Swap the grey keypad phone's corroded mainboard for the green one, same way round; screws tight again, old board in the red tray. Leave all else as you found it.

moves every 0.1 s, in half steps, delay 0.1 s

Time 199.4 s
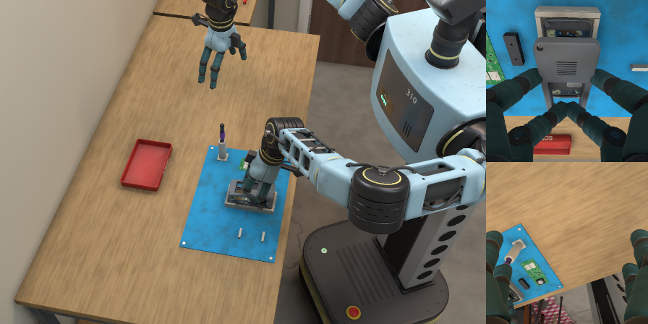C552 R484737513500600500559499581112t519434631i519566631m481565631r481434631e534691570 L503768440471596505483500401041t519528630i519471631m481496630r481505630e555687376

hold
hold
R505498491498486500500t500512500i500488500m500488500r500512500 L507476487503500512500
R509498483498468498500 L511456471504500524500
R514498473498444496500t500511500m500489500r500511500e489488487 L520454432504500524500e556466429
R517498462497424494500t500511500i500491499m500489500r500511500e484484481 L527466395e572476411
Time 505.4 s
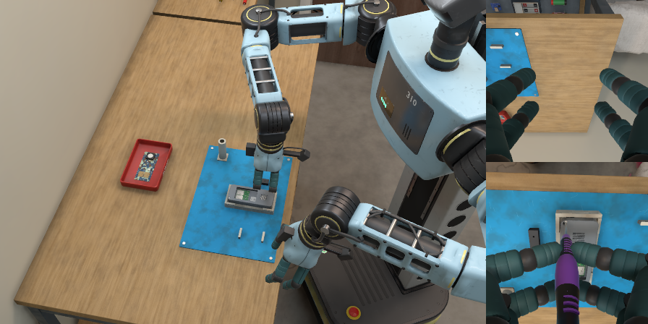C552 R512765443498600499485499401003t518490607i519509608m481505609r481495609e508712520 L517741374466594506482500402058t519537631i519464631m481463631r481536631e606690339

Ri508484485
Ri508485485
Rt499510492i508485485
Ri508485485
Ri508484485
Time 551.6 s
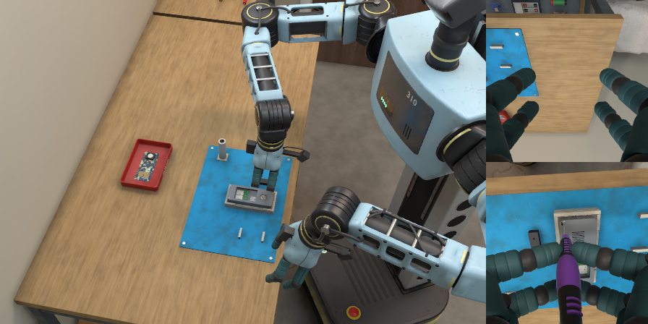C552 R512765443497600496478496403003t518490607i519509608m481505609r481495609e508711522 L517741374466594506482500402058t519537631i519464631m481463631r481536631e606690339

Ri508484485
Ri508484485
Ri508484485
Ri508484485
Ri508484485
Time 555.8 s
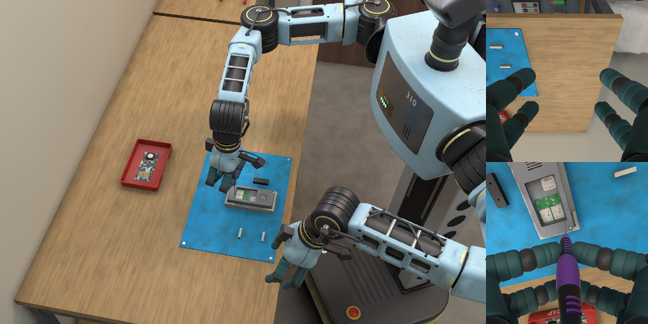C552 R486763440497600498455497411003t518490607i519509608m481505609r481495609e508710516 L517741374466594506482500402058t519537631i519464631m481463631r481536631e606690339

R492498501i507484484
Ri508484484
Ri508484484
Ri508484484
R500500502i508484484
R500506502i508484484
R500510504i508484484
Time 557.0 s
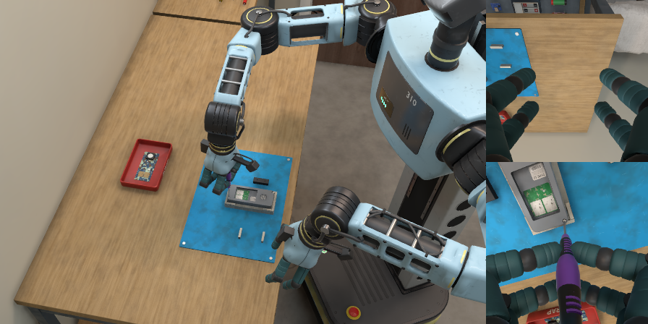C552 R484765440495600498453496412003t518490607i519509608m481505609r481495609e508710516 L517741374466594506482500402058t519537631i519464631m481463631r481536631e606690339

R502504502i508484484
Ri508484484
Ri508484484
R500502502i508484484
Ri508484484
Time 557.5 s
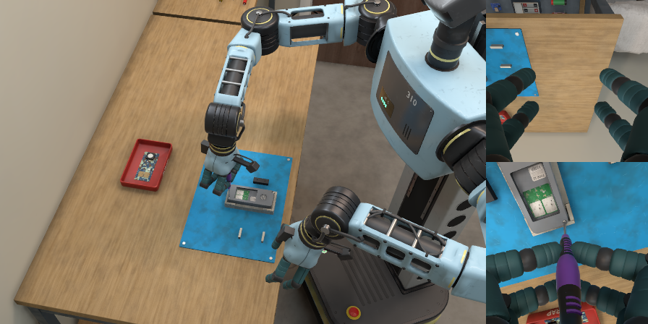C552 R485765440496600498453496412003t518490607i519509608m481505609r481495609e508711516 L517741374466594506482500402058t519537631i519464631m481463631r481536631e606690339

Ri508484484
Ri508484484
Ri508484484
Ri508484484
Ri508484484
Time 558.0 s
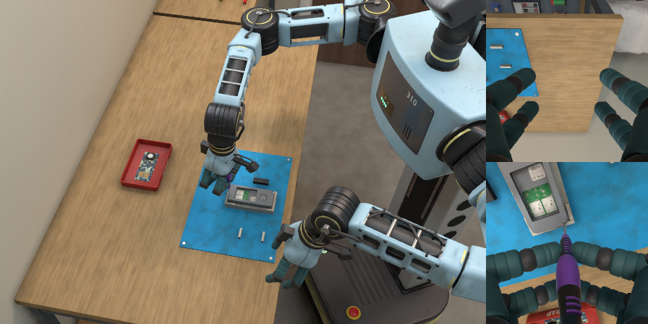C552 R484766440496600498453496412003t518490607i519509608m481505609r481495609e508711516 L517741374466594506482500402058t519537631i519464631m481463631r481536631e606690339

R502500502i508484484
R502498502i508484484
Ri508484484
R500496502i508484484
Ri508484484
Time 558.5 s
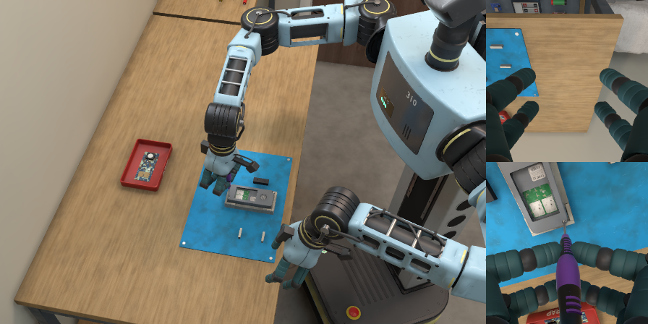C552 R485765440496600498453496412003t518490607i519509608m481505609r481495609e508711516 L517741374466594506482500402058t519537631i519464631m481463631r481536631e606690339

Ri508484484
R502496504i508484484
Ri508484484
Ri508484484
Ri508484484
Ri508484484
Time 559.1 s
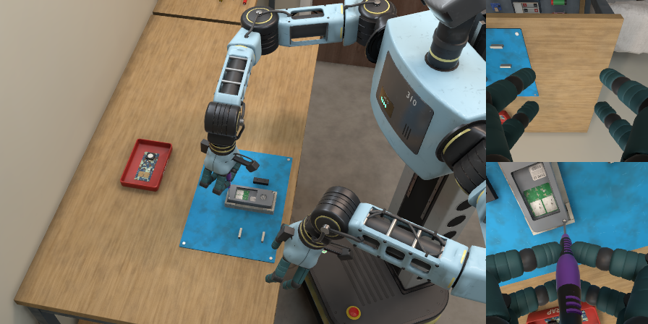C552 R484765440496600498453496412003t518490607i519509608m481505609r481495609e508710516 L517741374466594506482500402058t519537631i519464631m481463631r481536631e606690339

Ri508484484
Ri508484484
Ri508484484
Ri508484484
R502502502i508484484
Ri508484484
R502504502i508484484
R500504502i508484484
Ri508484484
Ri508484484
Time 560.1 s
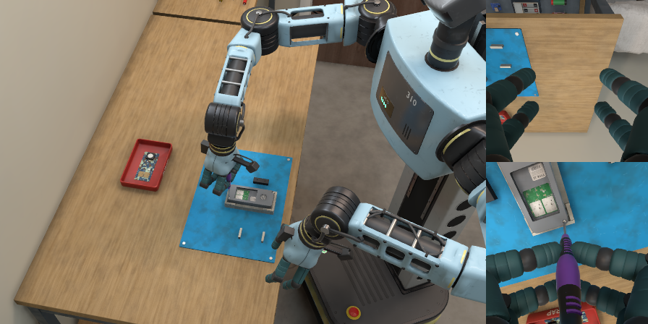C552 R484765440496600498453496412003t518490607i519509608m481505609r481495609e508711516 L517741374466594506482500402058t519537631i519464631m481463631r481536631e606690339

Ri508484484
Rt499509493i508484484
R502502502i508484484
Ri508484485
Ri508484485
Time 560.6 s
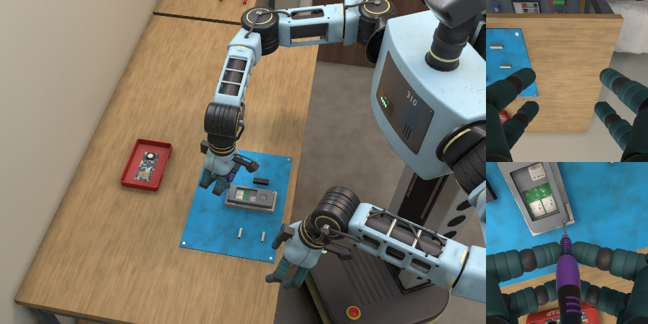C552 R485766440496600498453496412003t518490607i519509608m481505609r481495609e508711516 L517741374466594506482500402058t519537631i519464631m481463631r481536631e606690339

Ri508484485
Ri508484485
Ri508484485
Ri508484485
Ri508484485
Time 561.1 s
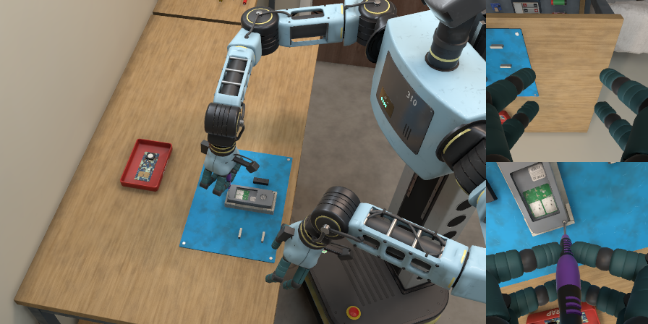C552 R485766440496600498453496412003t518490607i519509608m481505609r481495609e508711516 L517741374466594506482500402058t519537631i519464631m481463631r481536631e606690339

Ri508484485
Ri508484485
Ri508484485
Ri508484485
Ri508484485
Ri508484485
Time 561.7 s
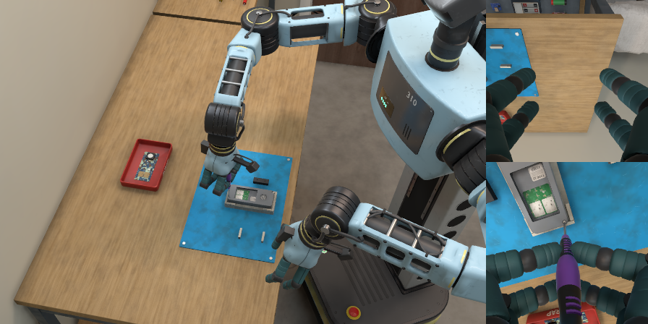C552 R485766440496600498453496412003t518490607i519509608m481505609r481495609e508711516 L517741374466594506482500402058t519537631i519464631m481463631r481536631e606690339

Ri508484485
Ri508484485
Ri508484485
Ri508484485
Ri508484485
Ri508484485
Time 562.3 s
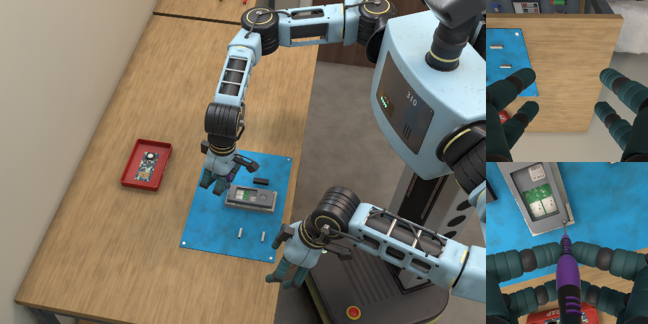C552 R485766440496600498453496412003t518490607i519509608m481505609r481495609e508711516 L517741374466594506482500402058t519537631i519464631m481463631r481536631e606690339

Ri508484485
Ri508484485
Ri508484485
Ri508484485
Ri508484485
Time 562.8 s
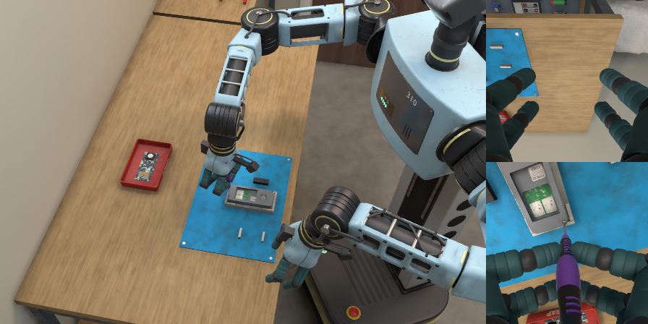C552 R485766440496600498453496412003t518490607i519509608m481505609r481495609e508711516 L517741374466594506482500402058t519537631i519464631m481463631r481536631e606690339

Ri508484485
R502502504500516500500i507484485
R505502508500544500500i507484485
R507502511500570500500i507484485
R511502513500588500500i507484485
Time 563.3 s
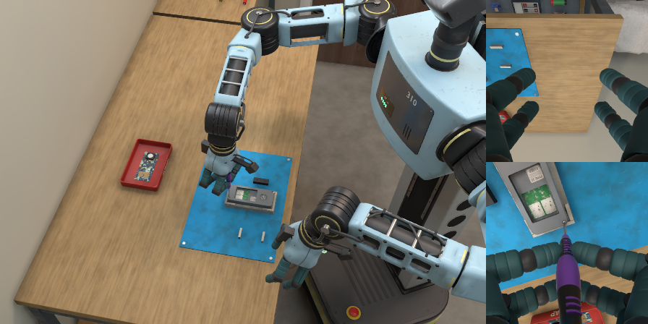C552 R485766441496600498443496418003t518490607i519509608m481505609r481495609e508711516 L517741374466594506482500402058t519537631i519464631m481463631r481536631e606690339

R513502513500594500500i507484485
R515502511500596500500i507484485
R515502511500596500500i507484485
R517502509500596500500i507484485
R517502507502596500500i507484485
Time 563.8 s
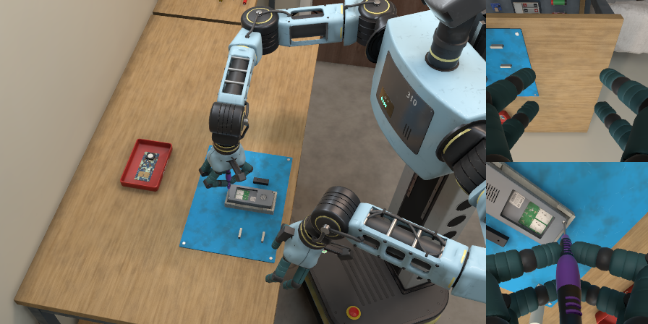C552 R487766443496600500405496469003t518490607i519509608m481505609r481495609e508712517 L517741374466594506482500402058t519537631i519464631m481463631r481536631e606690339

R516502505502598500500i507484485
R516502501502598500500i507484485
R516502499500596500500i507484485
R516502497500596500500i507484485
R516502495500596500500i507484485
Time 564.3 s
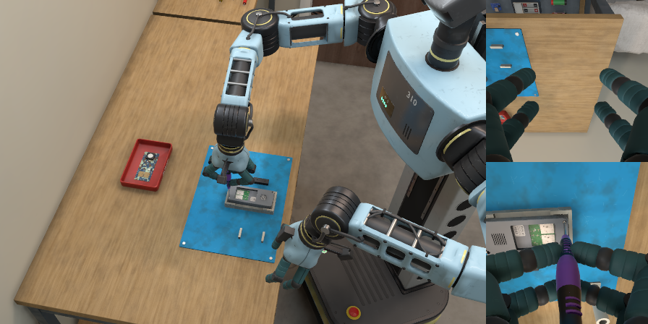C552 R490766443497600503406496534003t518490607i519509608m481505609r481495609e508713516 L517741374466594506482500402058t519537631i519464631m481463631r481536631e606690339

R513502493502596500500i507484485
R513502493502596500500i507484485
R511502491500596500500i507484485
R511502489500596500500i507484485
R507502491500580500500i507484485
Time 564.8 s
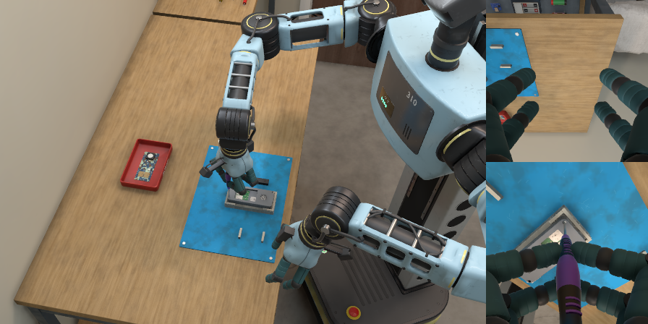C552 R493766441500600504447496585003t518490607i519509608m481505609r481495609e508714513 L517741374466594506482500402058t519537631i519464631m481463631r481536631e606690339

R506502495500552500500i507484485
Ri507484485
Ri507484485
Ri507484485
R500502502i507484485
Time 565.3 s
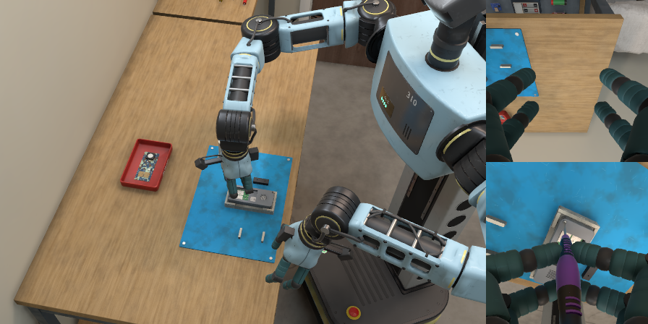C552 R493766440501600504474496597003t518490607i519509608m481505609r481495609e509714513 L517741374466594506482500402058t519537631i519464631m481463631r481536631e606690339

Ri507484485
Ri507484485
Ri507484485
Ri507484485
Ri507484484
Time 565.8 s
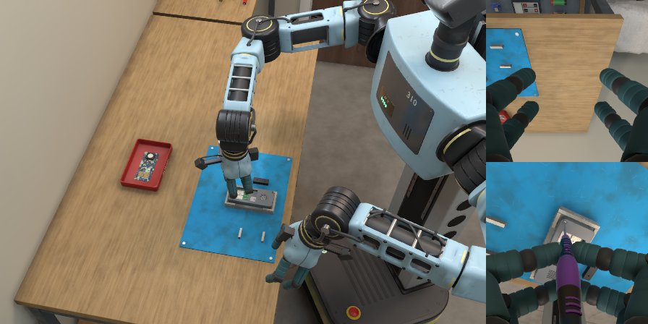C552 R493766440501600504475496597003t518490607i519509608m481505609r481495609e509714513 L517741374466594506482500402058t519537631i519464631m481463631r481536631e606690339

Ri507484484
Ri507484485
Ri507484485
Ri507484485
Ri507484484
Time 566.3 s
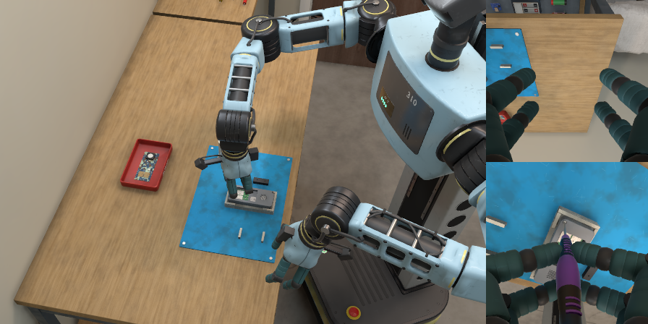C552 R493766440501600504475496597003t518490607i519509608m481505609r481495609e509714513 L517741374466594506482500402058t519537631i519464631m481463631r481536631e606690339

Ri507484484
Ri507484485
Ri507484485
Ri507484485
Ri507484484
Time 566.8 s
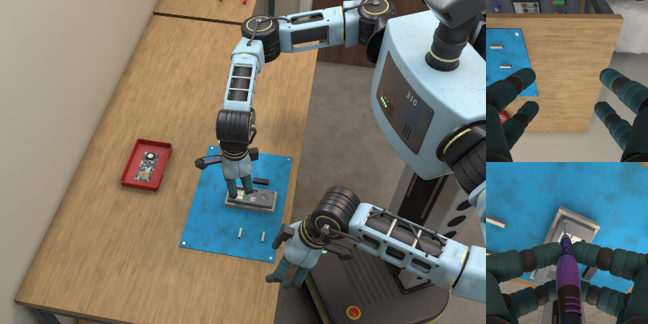C552 R493766440501600504475496597003t518490607i519509608m481505609r481495609e509714513 L517741374466594506482500402058t519537631i519464631m481463631r481536631e606690339

Ri507484484
Ri507484485
Ri507484485
Ri507484484
Ri507484484
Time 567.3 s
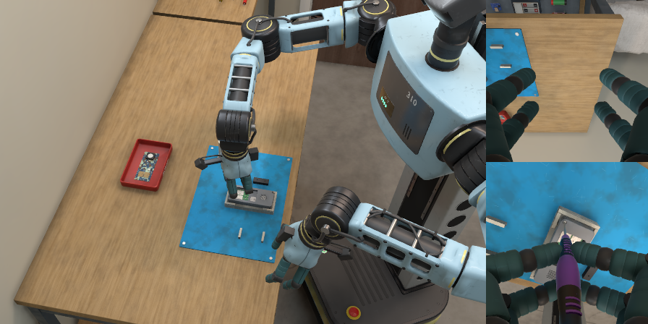C552 R493766440501600504474496597003t518490607i519509608m481505609r481495609e509714513 L517741374466594506482500402058t519537631i519464631m481463631r481536631e606690339

Ri507484484
Ri507484485
Ri507484485
Ri507484484
Ri507484484
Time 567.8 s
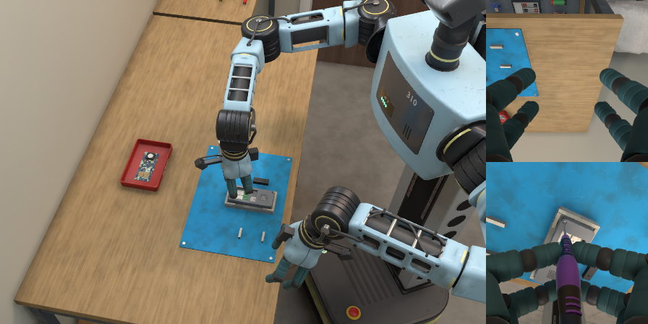C552 R493766440501600504474496597003t518490607i519509608m481505609r481495609e509714513 L517741374466594506482500402058t519537631i519464631m481463631r481536631e606690339

Ri507484484
Ri507484485
Ri507484485
Ri507484485
Ri507484484
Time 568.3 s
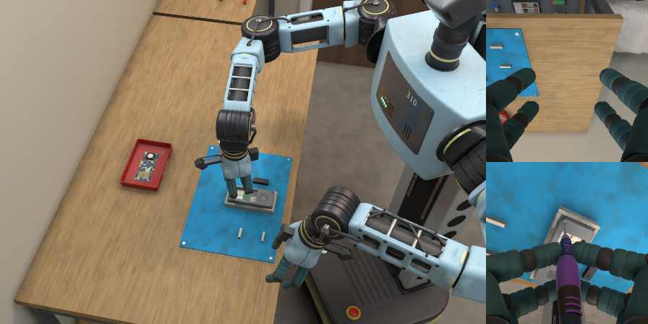C552 R493766440501600504474496597003t518490607i519509608m481505609r481495609e509714513 L517741374466594506482500402058t519537631i519464631m481463631r481536631e606690339

Ri507484484
Ri507484485
R500500502i507484485
R500498502i507484485
Ri507484484
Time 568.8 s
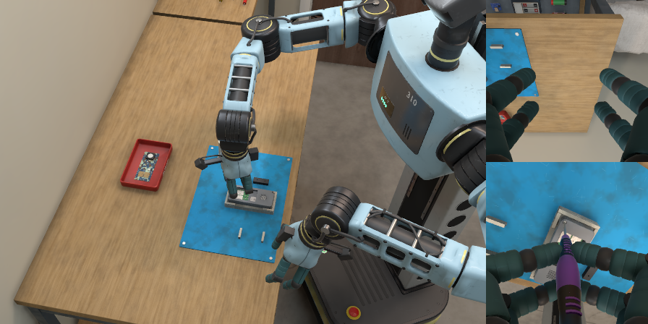C552 R493766440501600504474496597003t518490607i519509608m481505609r481495609e509714512 L517741374466594506482500402058t519537631i519464631m481463631r481536631e606690339

R502496502i507484484
Ri507484484
R502496504i507484485
R502496504i507484485
R500496504i507484484
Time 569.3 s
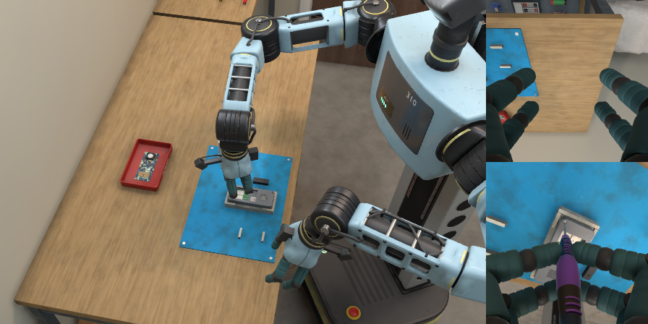C552 R493765440501600504474496597003t518490607i519509608m481505609r481495609e508714513 L517741374466594506482500402058t519537631i519464631m481463631r481536631e606690339

R500496502i507484484
Ri507484484
Ri507484485
R502498502i507484485
Ri506484484
Ri506484484
R504494504500486500500i506484484
R508488503500468500500i506484485
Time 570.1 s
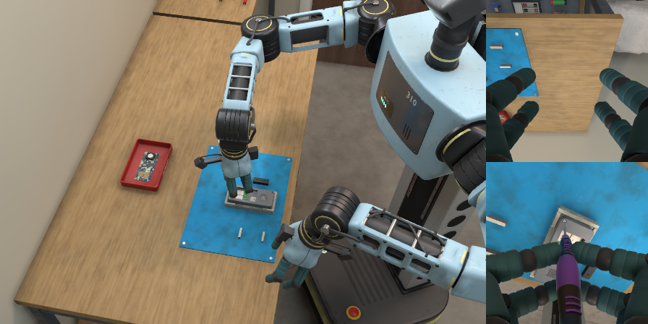C552 R493765440501600504474496597003t518490607i519509608m481505609r481495609e508714513 L517741374466594506482500402058t519537631i519464631m481463631r481536631e606690339

R514486505500438500500i506484485
R523490506500410500500i506484484
R527496508500386500500i506484484
R531498507500370500500i506484484
R533500509500362500500i506484485
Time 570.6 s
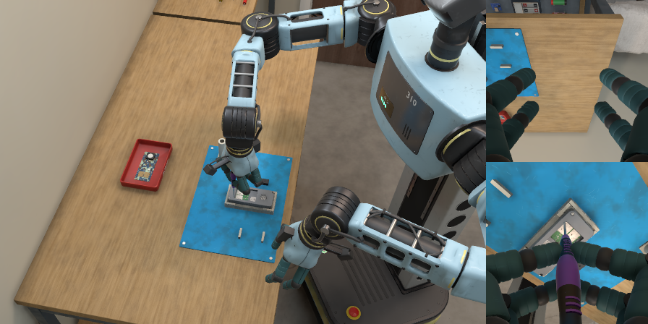C552 R497763440499600504429496570003t518490607i519509608m481505609r481495609e508712514 L517741374466594506482500402058t519537631i519464631m481463631r481536631e606690339

R533498509500360500500i506484485
R533498509500358500500i506484484
R533498509500358500500i506484484
R533500509500358498500i506484484
R533500509500358498500i506484484
